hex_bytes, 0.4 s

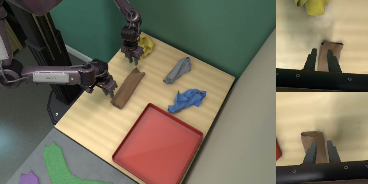R -122 1082 583, 14 99 -9, -83 17 53, 24. L -1 1083 784, 10 99 -6, 85 -11 -51, 24. Base. Camera 1957, 2 88 48, 100 -2 0

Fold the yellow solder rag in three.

8A47A65C87368027FDB6B8A280E60988D803753BC9800800800
